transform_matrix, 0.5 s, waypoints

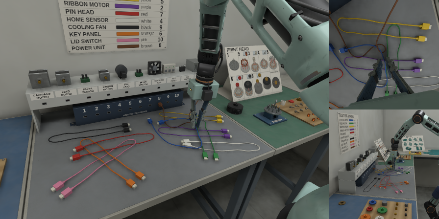R 501 -283 840, 4 -1 -100, -41 -91 0, 16. Base. Camera 86 258 1263, 66 -58 -49, -63 -77 6
matrix: 0.912 -0.409 0.036 0.501 -0.409 -0.912 -0.015 -0.283 0.039 -0.001 -0.999 0.840; gripper: 0.016
base: 0.000 0.000 0.000

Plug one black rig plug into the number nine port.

matrix: 0.912 -0.409 0.040 0.502 -0.408 -0.913 -0.017 -0.283 0.043 -0.001 -0.999 0.830
